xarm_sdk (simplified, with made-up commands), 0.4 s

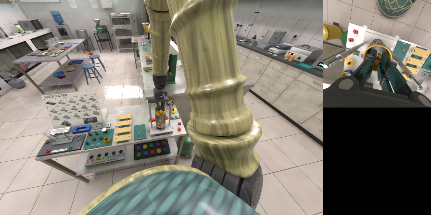R 535 -408 275, -1 0 -100, 50 87 0, 14. Base. Head -41 44. Camera 111 -54 803, 55 -47 -69, -65 -76 0
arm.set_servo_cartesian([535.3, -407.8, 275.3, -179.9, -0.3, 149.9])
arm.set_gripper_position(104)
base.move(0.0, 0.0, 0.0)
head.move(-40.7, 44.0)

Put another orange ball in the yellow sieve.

arm.set_servo_cartesian([536.2, -408.4, 242.9, -179.9, -0.3, 149.9])
arm.set_gripper_position(0)
base.move(-0.1, 0.0, 0.0)
